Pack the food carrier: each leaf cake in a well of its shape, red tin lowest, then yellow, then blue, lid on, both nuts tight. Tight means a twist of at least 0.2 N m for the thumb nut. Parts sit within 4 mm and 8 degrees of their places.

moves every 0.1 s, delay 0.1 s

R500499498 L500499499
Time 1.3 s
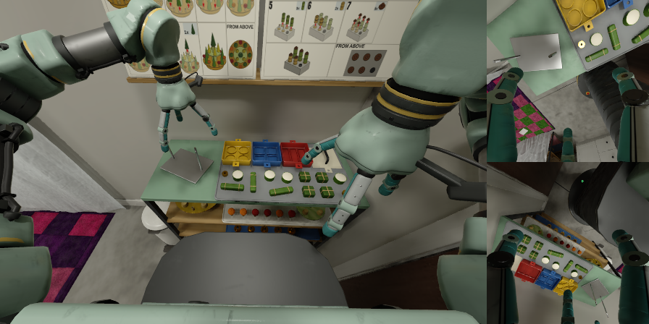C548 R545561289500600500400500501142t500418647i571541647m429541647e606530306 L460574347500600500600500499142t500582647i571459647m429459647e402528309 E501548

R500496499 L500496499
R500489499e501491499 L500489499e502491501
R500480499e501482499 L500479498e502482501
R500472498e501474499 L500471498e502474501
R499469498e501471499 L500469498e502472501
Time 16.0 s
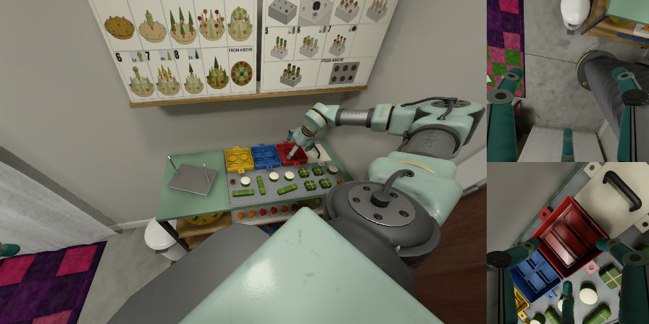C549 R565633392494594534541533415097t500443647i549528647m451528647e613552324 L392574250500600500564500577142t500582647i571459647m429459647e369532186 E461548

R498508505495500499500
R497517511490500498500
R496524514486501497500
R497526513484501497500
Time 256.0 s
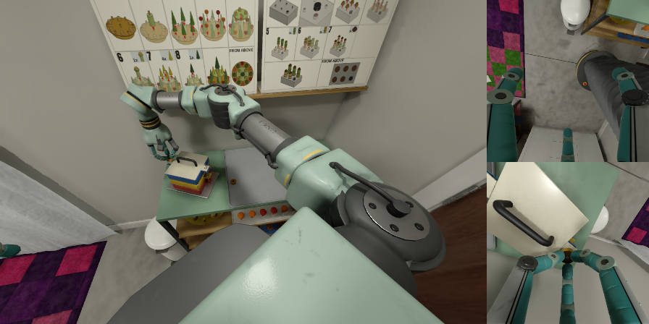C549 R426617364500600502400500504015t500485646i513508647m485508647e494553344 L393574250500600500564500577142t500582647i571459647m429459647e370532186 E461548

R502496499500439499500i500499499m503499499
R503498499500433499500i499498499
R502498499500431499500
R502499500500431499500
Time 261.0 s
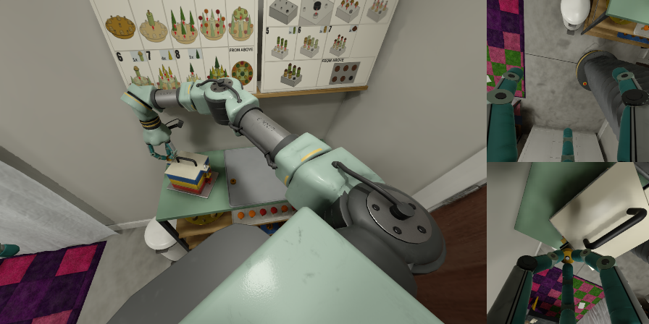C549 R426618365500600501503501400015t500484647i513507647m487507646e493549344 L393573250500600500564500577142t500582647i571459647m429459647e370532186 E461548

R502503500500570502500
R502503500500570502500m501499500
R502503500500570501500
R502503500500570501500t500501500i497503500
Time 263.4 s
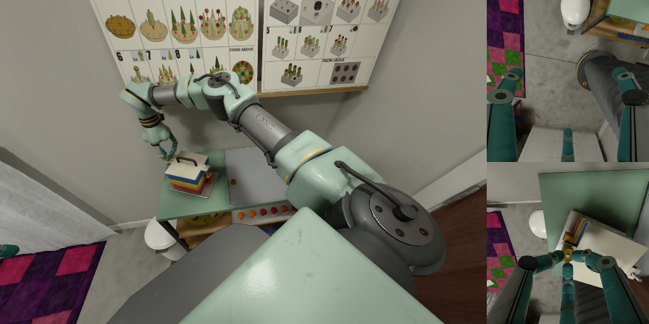C549 R426616364500600501596500471014t500485647i513508647m487507647e493545343 L393573250500600500564500577142t500582647i571459647m429459647e370532186 E461548

R502499499500431499500
R502499500500431499500
R502499499500431499500
R502499500500431499500
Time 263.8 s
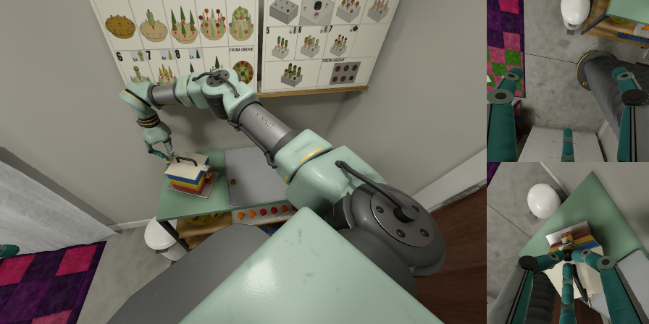C549 R426616364500600502586499551014t500485647i513508647m487507647e493544343 L393573250500600500564500577142t500582647i571459647m429459647e370532186 E461548

R502498499500431499500
R502498500500431499500
R502499499500434499500
R502504499500453500500
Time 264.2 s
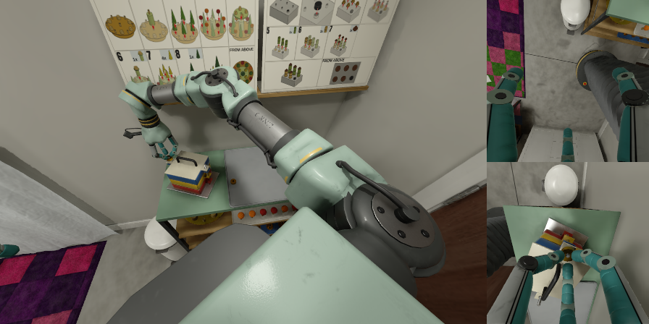C549 R426616364500600502520498598014t500485647i513508647m487507647e493543343 L393573250500600500564500577142t500582647i571459647m429459647e370532186 E461548

R502509499500480500500
R502509500500516500500
R502505500500544501500
R502504499499561501500
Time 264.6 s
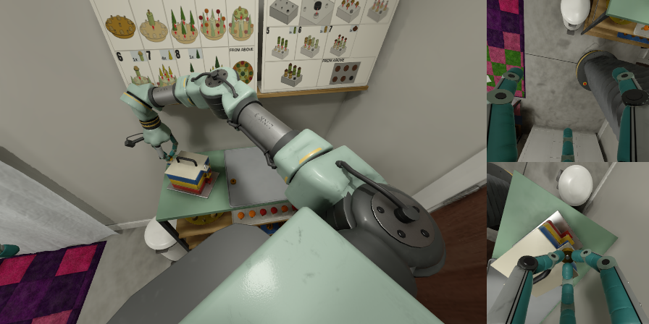C549 R426618365500600502487498599013t500485647i513508647m488507646e492544343 L393573250500600500564500577142t500582647i571459647m429459647e370532186 E461548

R502504499499568501500m498500501
R501504499500570501500t500499500
R501504499500571501500m497500502
R502504499500570501500m497500502e499511500
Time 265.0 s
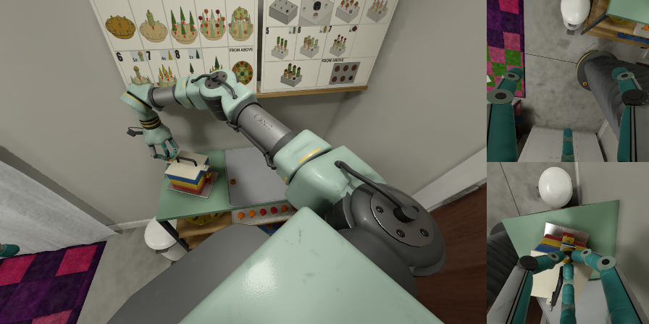C549 R426618365500600502558498582013t500486647i513508647m489508645e492545343 L393573250500600500564500577142t500582647i571459647m429459647e370532186 E461548

R502504499500570502500m497500502
R502504499500570502500
R502504500500571501500m496500503
R502503499500571501500
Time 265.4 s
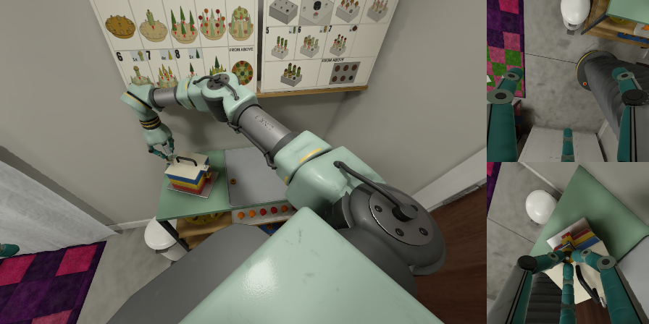C549 R426618365500600502599500512014t500485646i513507646m487508646e493547343 L393573250500600500564500577142t500582647i571459647m429459647e370532186 E461548

R501503499500571501500
R501503499500570501500m497499501
R502503499500570501500
R502503499500570501500m496498501
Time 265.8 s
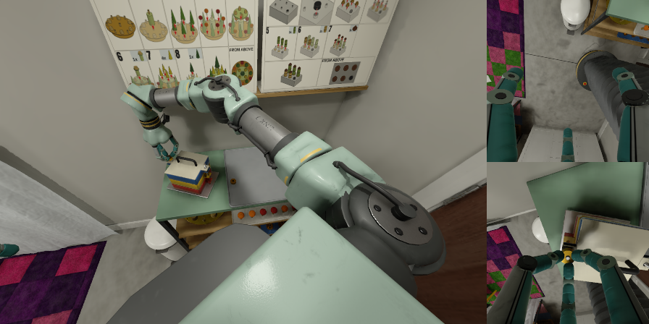C549 R426618365500600501576501435014t500485646i514507646m488509647e493548344 L393573250500600500564500577142t500582647i571459647m429459647e370532186 E461548

R502503499500570501500i499501501
R502503500500570501500
R502503500500571501500
R501503500500571501500
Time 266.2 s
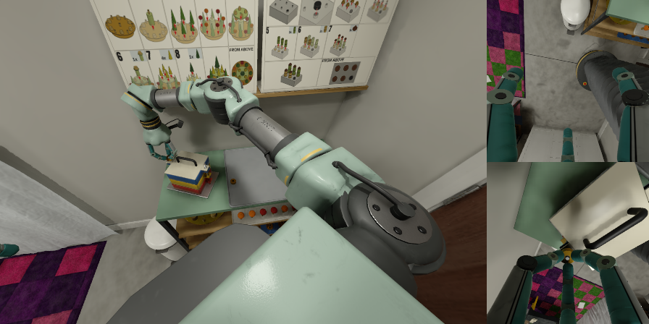C549 R426618365500600501503501400014t500485647i513507646m487508647e493549344 L393573250500600500564500577142t500582647i571459647m429459647e370532186 E461548

R501503500500571501500
R501503500500570501500i500502501
R502503500500570501500i499503501
R502503500500570501500
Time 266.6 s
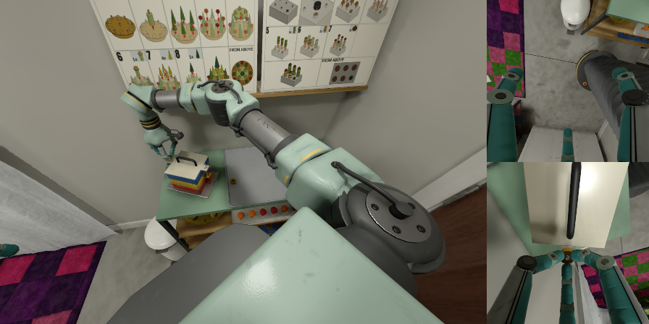C549 R425618365500600501428501431015t500485647i513506646m485507647e493550344 L393573250500600500564500577142t500582647i571459647m429459647e370532186 E461548

R502503500501567501500m501500500e499513499 Le500499502
R502503500501548501500i500504501
Rt500501500m502501499
R503503501500509500500
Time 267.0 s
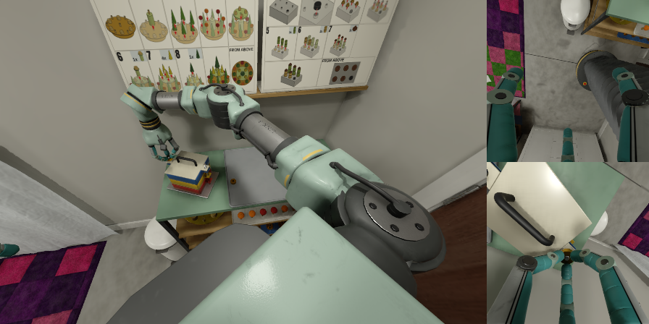C549 R425618364499600502400499499015t500485647i512506646m484507648e494553344 L393573250500600500564500577142t500582647i571459647m429459647e370532186 E461548

Ri500505501m503501499
R502503500
R502502500
R502497500i500504502m503500499
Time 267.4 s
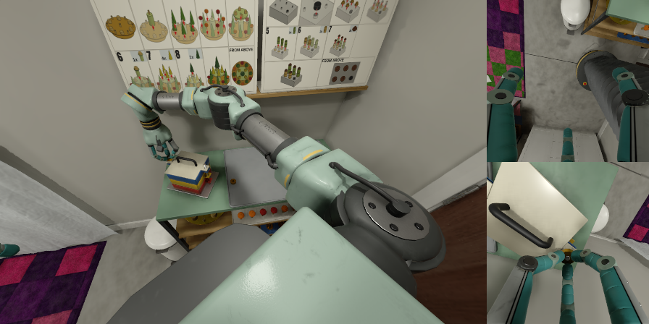C549 R426618365499600502400499506014t500486646i513507646m486508647e494554344 L393573250500600500564500577142t500582647i571459647m429459647e370532186 E461548

R502493500500497500500t500499500i500505502
R502492500500478500500
R502493499500455499500i500499500m500499500
R502496499500439499500i500497499
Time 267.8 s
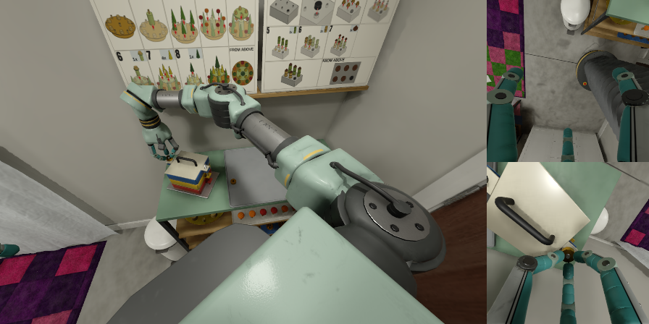C549 R426617364500600502400500493015t500485646i513511648m488508646e495553344 L393573250500600500564500577142t500582647i571459647m429459647e370532186 E461548

R502498499500433499500i500496499
R502498499500431499500
R502498500500431499500
R502499500500431499500
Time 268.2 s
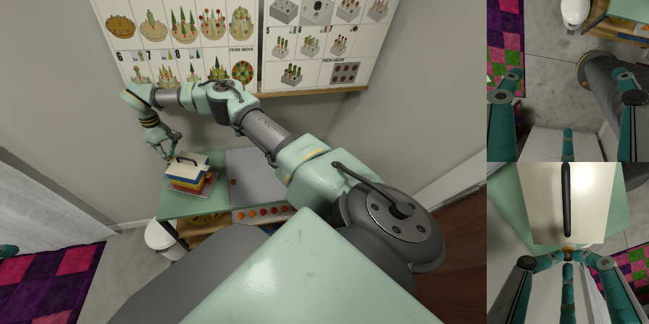C549 R426616364500600502436501423014t500485646i513508647m487507646e494550344 L393573250500600500564500577142t500582647i571459647m429459647e370532186 E461548

R502499500500431500500
R502499499500431500500
R502498499500431499500
R502498499500431499500
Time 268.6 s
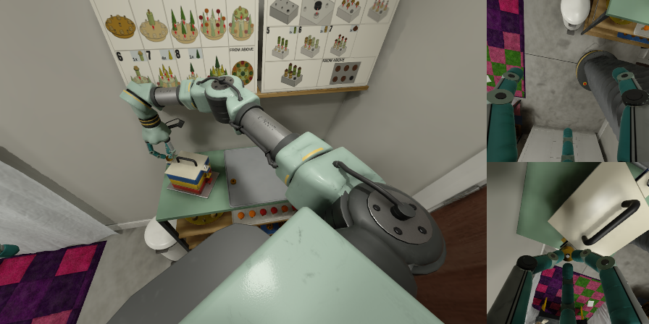C549 R426616364500600501513501401014t500485646i513508647m487507646e494548344 L393573250500600500564500577142t500582647i571459647m429459647e370532186 E461548

R502498499500431499500
R502499499500431499500
R502499499500430499500
R502499500500430499500
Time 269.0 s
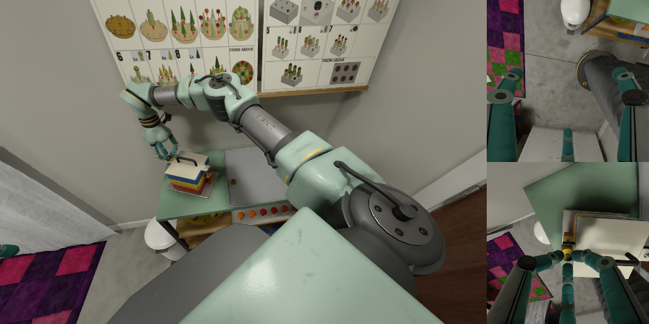C549 R426616364500600501582501443014t500485646i513508647m487507646e493546343 L393573250500600500564500577142t500582647i571459647m429459647e370532186 E461548

R502499500500431500500
R502499499500431500500
R502499499500431499500
R502498499500431499500
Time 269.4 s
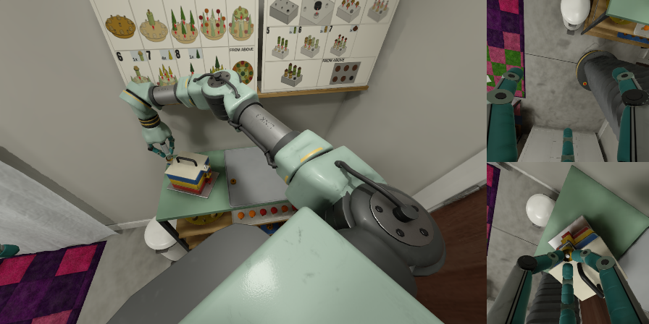C549 R426616364500600501597500522014t500485646i513508647m487507646e493545343 L393573250500600500564500577142t500582647i571459647m429459647e370532186 E461548

R502498499500431499500
R502499499500431499500
R502499500500431499500
R502499500500430499500
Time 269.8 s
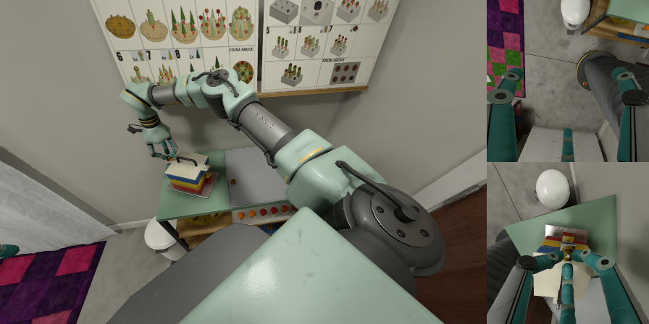C549 R426616364500600502549498587014t500485646i513508647m487507646e493544343 L393573250500600500564500577142t500582647i571459647m429459647e370532186 E461548

R502499500500434499500
R502504499500454500500
R502508499500480500500
R502509499500516500500
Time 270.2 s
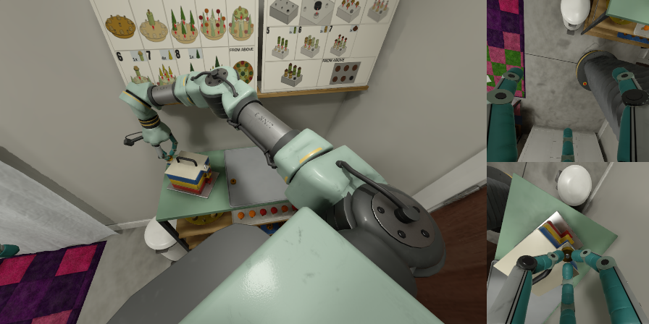C549 R426617364500600502482498598014t500485646i513508647m487507646e493543343 L393573250500600500564500577142t500582647i571459647m429459647e370532186 E461548

R502504499500544501500
R502504498499562501500m499501501
R502504499499568501500m498501501
R502503499499570501500m499500501
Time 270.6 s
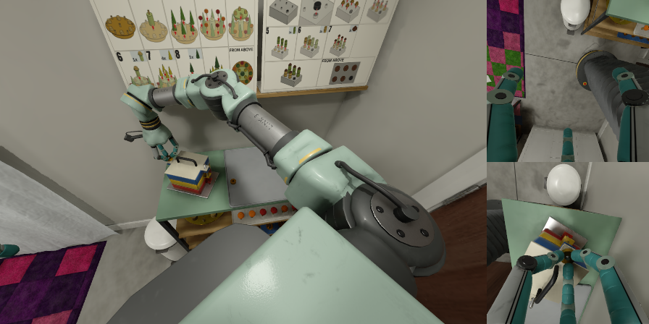C549 R426618365500600502531498595014t500485646i513507647m487508646e492545343 L393573250500600500564500577142t500582647i571459647m429459647e370532186 E461548

R502503499500570501500
R503503499500570501500i500502500
R503503499500571501500m499498501
R502503499500571501500
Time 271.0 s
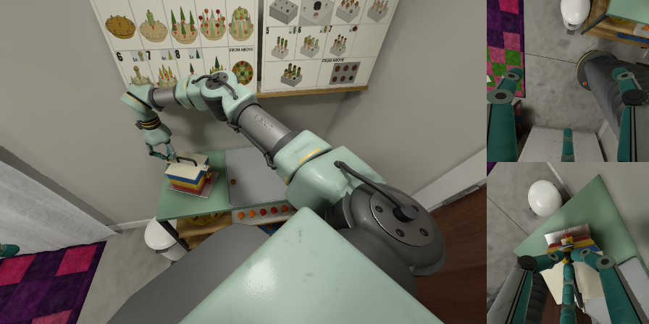C549 R426618365500600502591499542014t500485646i513506647m487509646e492546343 L393573250500600500564500577142t500582647i571459647m429459647e370532186 E461548

R502503499500571501500i499502500e499513500
R502503499500570501500
R502503499500570502500
R502503499500570501500
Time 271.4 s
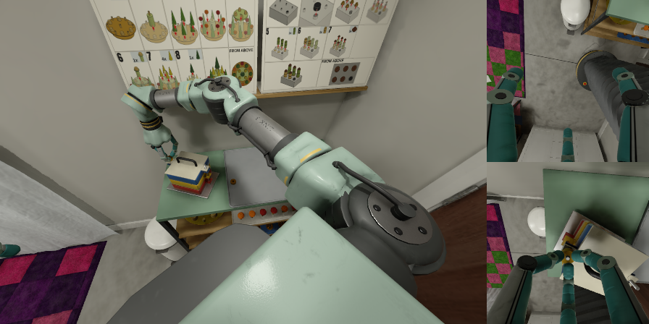C549 R426619365500600501592500461014t500485646i513508646m488508646e493548343 L393574250500600500564500577142t500582647i571459647m429459647e370532186 E461548

R502503499500571501500
R502503500500571501500m497498501
R502503500500571501500
R502503500500570501500
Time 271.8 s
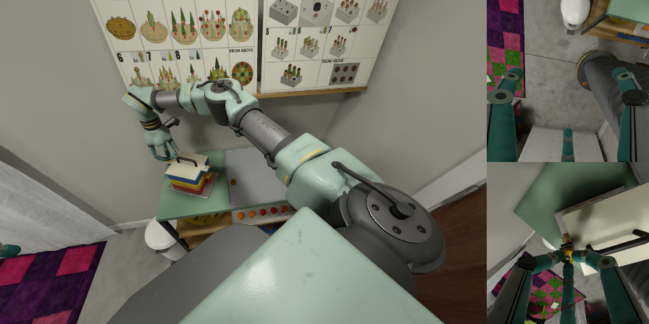C549 R426619365500600501533501406014t500485646i513508646m488508646e493550344 L393574250500600500564500577142t500582647i571459647m429459647e370532186 E461548

R502503500500570501500
R502503500500570501500i500501501m497499501
R502503500500571501500m496499501
R502503500500571501500
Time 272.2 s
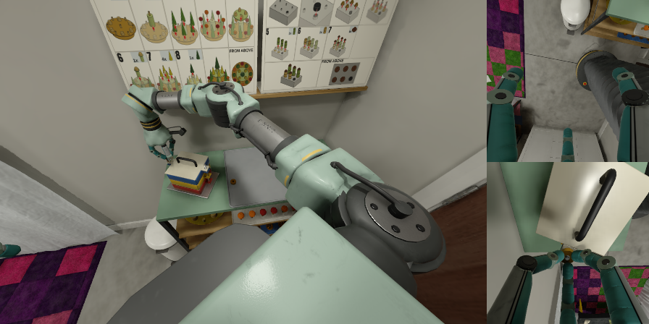C549 R426619365499600501453501412014t500485646i513507646m488507646e494551344 L393574250500600500564500577142t500582647i571459647m429459647e370532186 E461548

R502503500500571501500t500501500
R502503500500571501500i500502501
R502502500500567501500
R502497500500547500500i500503501m500500501
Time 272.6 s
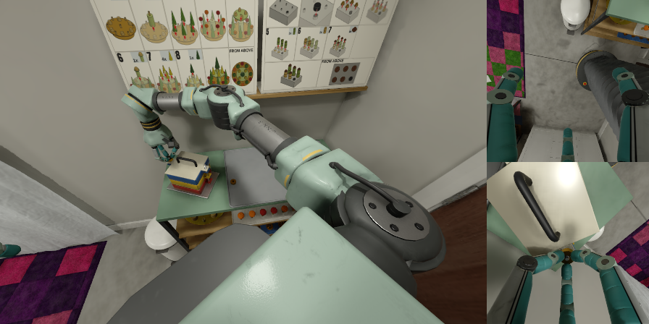C549 R425619364499600502403500476014t500485646i513506646m485507647e494553344 L393574250500600500564500577142t500582647i571459647m429459647e370532186 E461548

R503493500500521500500m501500500
R502492500500487500500i500503501
R502493500500460500500i501500500m502501499
R502496499500442500500t500499500i501499500
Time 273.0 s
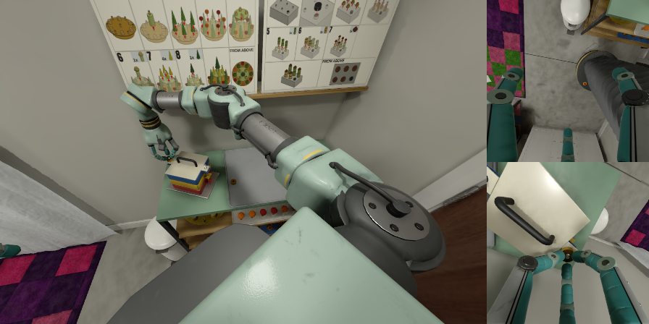C549 R426617364500600502400500493015t500486646i512509647m485507647e494553344 L393574250500600500564500577142t500582647i571459647m429459647e370532186 E461548

R503498499500436499500
R502499499500434499500i500499500m501500500
R502499499501434499500
R502498499500434499500
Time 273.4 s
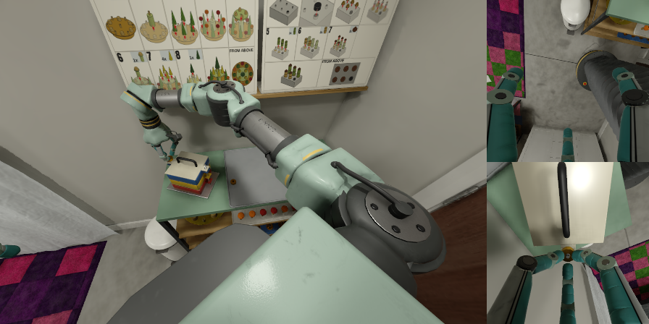C549 R426617364500600501433501426015t500485646i513508647m487508647e494551344 L393574250500600500564500577142t500582647i571459647m429459647e370532186 E461548

R502498499500434499500
R502498500500434499500
R502499500500434499500
R502499499500434500500
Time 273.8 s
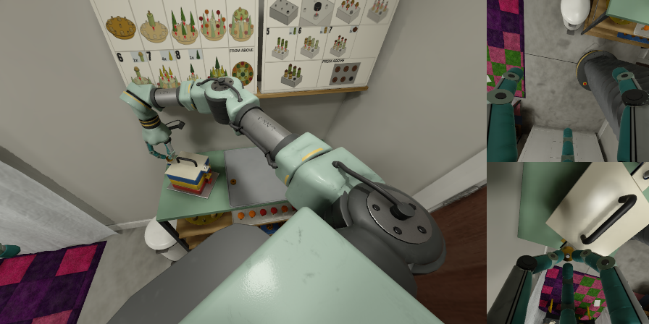C549 R426617364500600501496501400014t500485646i513508647m487507647e494549344 L393574250500600500564500577142t500582647i571459647m429459647e370532186 E461548

R502499499500434500500
R502499499500434499500
R502499500500434499500
R502498499500434499500
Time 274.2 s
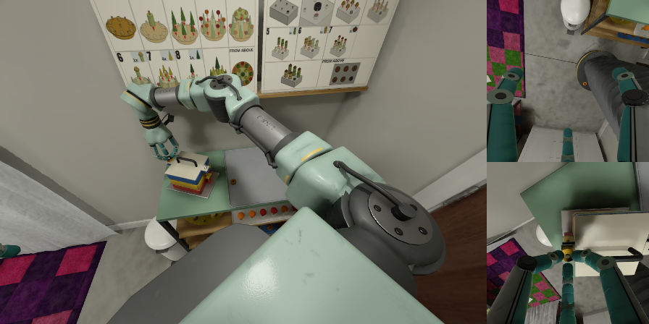C549 R426617364500600501575501434014t500485646i513508647m487507647e494547344 L393574250500600500564500577142t500582647i571459647m429459647e370532186 E461548

R502498499500434499500
R502498499500434499500
R502499499500434499500
R502499500500434500500
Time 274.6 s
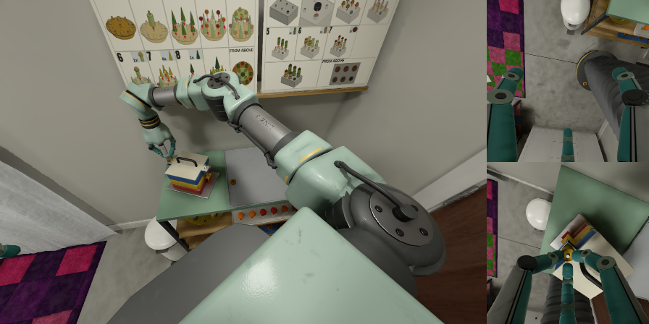C549 R426617364500600501600499507014t500485646i513508647m487507647e493546343 L393574250500600500564500577142t500582647i571459647m429459647e370532186 E461548

R502499499500434500500
R502499500500434499500
R502499499500438499500
R502498499500456499500
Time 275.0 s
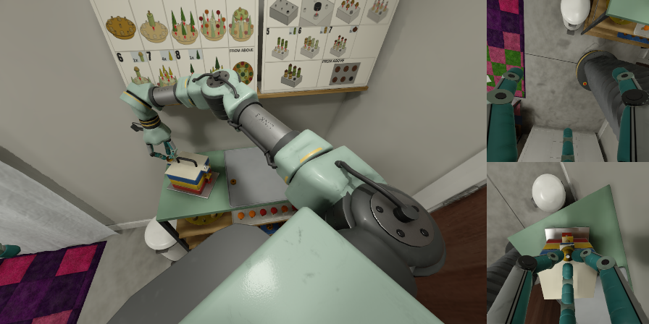C549 R426617364500600502565499576014t500485646i513508647m487507647e493545343 L393574250500600500564500577142t500582647i571459647m429459647e370532186 E461548

R502498499
R502499499500493500500
R502499500
hold
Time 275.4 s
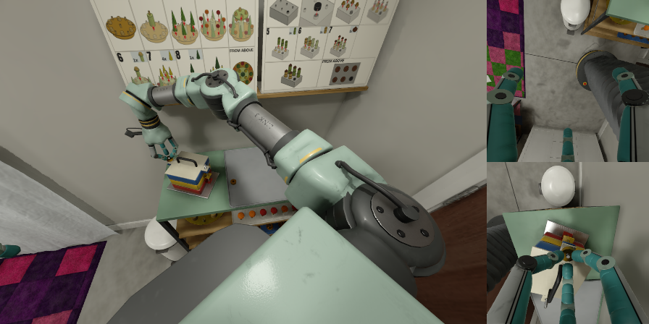C549 R426617364500600502540498591014t500485646i513508647m487507647e493544343 L393574250500600500564500577142t500582647i571459647m429459647e370532186 E461548

hold
R502504499
R502509499500504500500
R502509499500522501500
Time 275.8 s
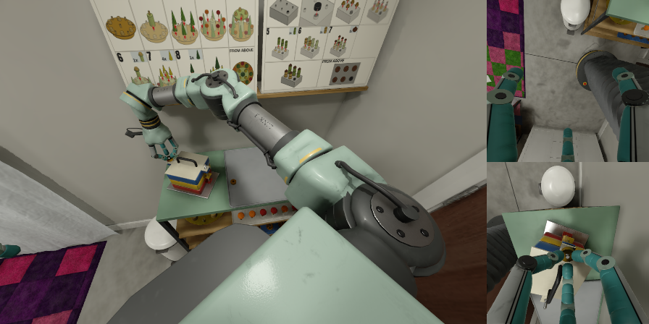C549 R426618364500600502541498591014t500485646i513508647m487507647e492545343 L393574250500600500564500577142t500582647i571459647m429459647e370532186 E461548

R502505499500543501500
R502503499500559501500
R502503499500565501500m499499500
R502503499500566501500t500501500
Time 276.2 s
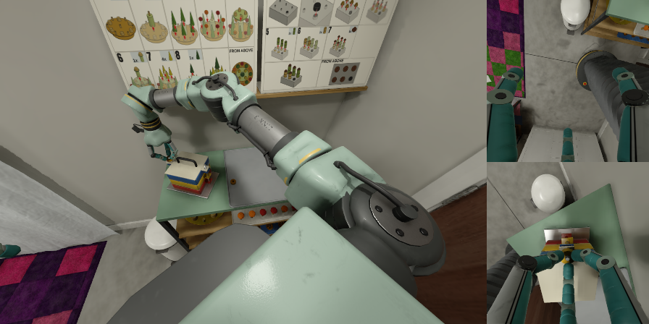C549 R426619365500600502579499561014t500485646i514507647m488508646e492546343 L393574250500600500564500577142t500582647i571459647m429459647e370532186 E461548

R502503499500566501500
R502503499499567502500
R502503499500567502500i499501500m498498501
R502503499500567501500
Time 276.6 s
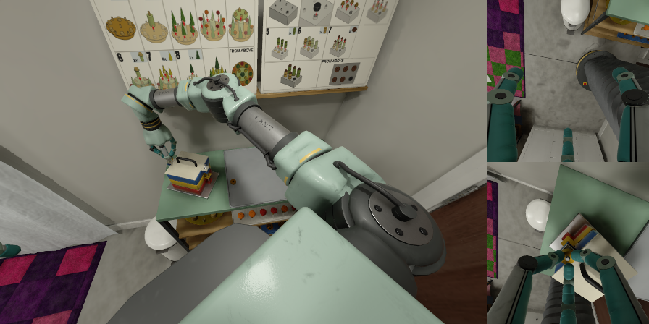C549 R426619365500600502599500486014t500485646i513507647m488509646e492547343 L393574250500600500564500577142t500582647i571459647m429459647e370532186 E461548

R502503498500566501500e498512500
R501503499500567501500m498497501
R501503499500567501500
R501503499500567501500
